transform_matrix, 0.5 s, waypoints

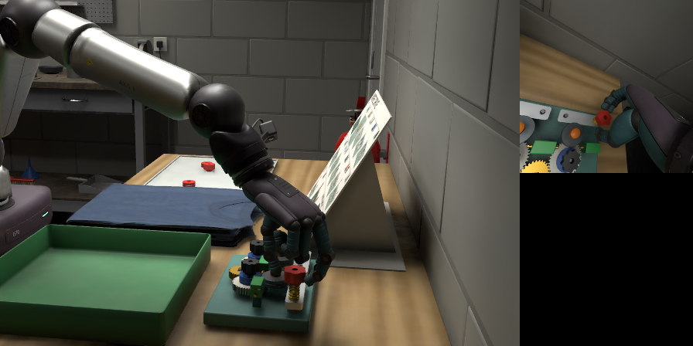R 694 -298 85, 0 0 -100, 94 -35 0, 38, tips 15 21 124, 24 73 126, 7 73 125, -10 39 65, -22 40 59. Base. Camera 733 -1094 412, -11 97 -24, 99 11 2
matrix: 0.354 0.935 -0.004 0.694 0.935 -0.354 -0.002 -0.298 -0.003 -0.004 -1.000 0.085; gripper: 0.038; thumb: 0.015 0.021 0.124; index: 0.024 0.073 0.126; middle: 0.007 0.073 0.125; ring: -0.010 0.039 0.065; little: -0.022 0.040 0.059
base: 0.000 0.000 0.000

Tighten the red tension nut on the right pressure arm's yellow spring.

matrix: 0.354 0.935 -0.001 0.694 0.935 -0.354 0.002 -0.298 0.002 -0.002 -1.000 0.085; gripper: 0.028; thumb: 0.015 0.025 0.125; index: 0.024 0.067 0.126; middle: 0.006 0.068 0.125; ring: -0.010 0.040 0.066; little: -0.021 0.039 0.059
